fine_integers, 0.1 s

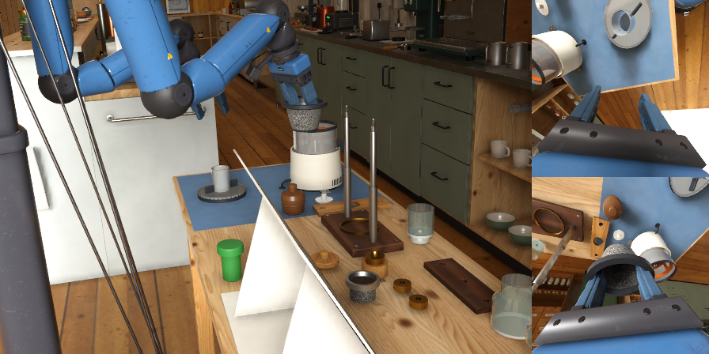R 539 -96 252, 37 5 -93, -13 99 0, 54. L 456 215 205, 34 0 -94, -60 77 -22, 67. Base. Camera -247 -1242 524, 48 82 -30, 85 -52 -5
53893,-9625,25248,-1810,27571,388,5387,45611,21548,20466,-9621,26447,-1704,6700,0,0,0

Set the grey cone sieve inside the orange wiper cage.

57774,-5357,25051,-3302,27358,700,5875,45607,21554,20463,-9620,26450,-1714,6700,8,-3,0
